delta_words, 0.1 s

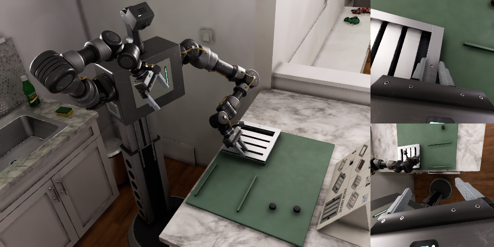R -161 673 1108, 43 90 8, -27 22 -94, 110. L 187 1125 1257, 55 78 -30, -49 1 -87, 32. Base. Camera 1184, -6 59 80, 100 10 0

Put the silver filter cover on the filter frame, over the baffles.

R right 0 L down 2 away 1 tipaway 0 close 32
